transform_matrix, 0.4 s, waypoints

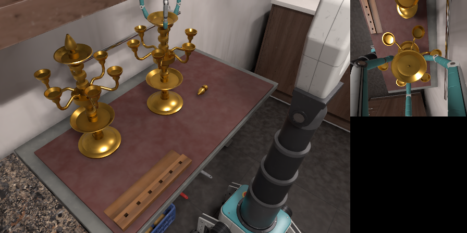R 522 115 401, 0 -1 -100, 83 -56 1, 97, tips 0 -54 199, 48 27 199, -48 28 200. Base. Camera -116 705 791, 50 -51 -70, -71 -70 1
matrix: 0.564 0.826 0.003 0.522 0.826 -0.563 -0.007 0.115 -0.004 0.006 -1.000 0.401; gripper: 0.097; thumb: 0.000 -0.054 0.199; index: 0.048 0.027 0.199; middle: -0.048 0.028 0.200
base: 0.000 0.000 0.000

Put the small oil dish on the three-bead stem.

matrix: 0.564 0.826 0.000 0.522 0.826 -0.564 -0.010 0.115 -0.008 0.006 -1.000 0.399; gripper: 0.102; thumb: 0.000 -0.058 0.199; index: 0.051 0.029 0.199; middle: -0.051 0.029 0.199
